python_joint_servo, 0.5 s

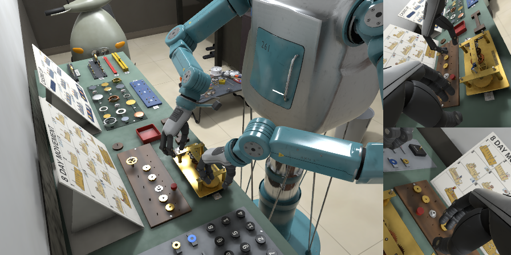R joints 54 28 -83 108 18 -72 67, 434 -39 106, 3 1 -100, 95 31 3, 24, tips 15 28 124, 23 67 125, 6 67 125. L joints 42 52 -60 113 64 -52 -9, 402 155 129, 0 0 -100, -49 87 0, 29, tips 15 -24 124, 24 -69 125, 6 -69 126. Torso joints 433. Base. Camera 692 640 717, -34 -73 -59, -89 45 -4
right.servo_j([0.936, 0.482, -1.451, 1.891, 0.323, -1.253, 1.166])
right.gripper.move(0.024)
right.move_thumb(0.015, 0.028, 0.124)
right.move_index(0.023, 0.067, 0.125)
right.move_middle(0.006, 0.067, 0.125)
left.servo_j([0.732, 0.909, -1.056, 1.978, 1.110, -0.916, -0.159])
left.gripper.move(0.029)
left.move_thumb(0.015, -0.024, 0.124)
left.move_index(0.024, -0.069, 0.125)
left.move_middle(0.006, -0.069, 0.126)
torso.move(0.433)
base.move(0.000, 0.000, 0.000)

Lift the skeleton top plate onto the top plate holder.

right.servo_j([0.806, 0.267, -1.498, 1.932, 0.079, -1.666, 1.495])
right.gripper.move(0.025)
right.move_thumb(0.015, 0.027, 0.124)
left.servo_j([0.668, 1.129, -1.041, 2.097, 1.324, -0.846, -0.409])
left.gripper.move(0.030)
left.move_thumb(0.015, -0.025, 0.124)
